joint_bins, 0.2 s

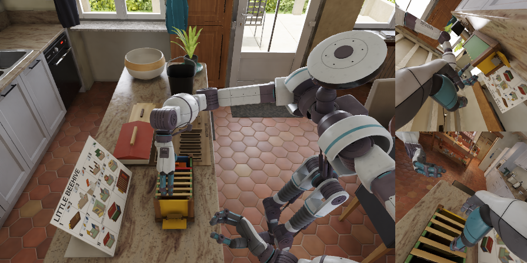R joints 91 19 -61 87 85 -78 -17, 718 120 1159, -3 0 -100, 19 98 -1, 92, tips 22 3 155, 29 116 155, 6 115 154. L joints 69 94 -85 126 -122 -42 96, 575 343 1152, 96 -13 24, 15 99 -7, 26, tips 21 -35 153, 29 -81 154, 6 -81 155. Torso joints 520. Base. Camera 712 767 1986, -12 -74 -66, -99 14 2

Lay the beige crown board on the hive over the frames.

125 143 132 136 126 128 134 176 128 131 128 128 122 128 128 122 128 128 128 128 128 128 128 128 56 128 128 128 128 128 128 128 128 128 128 128 128 128
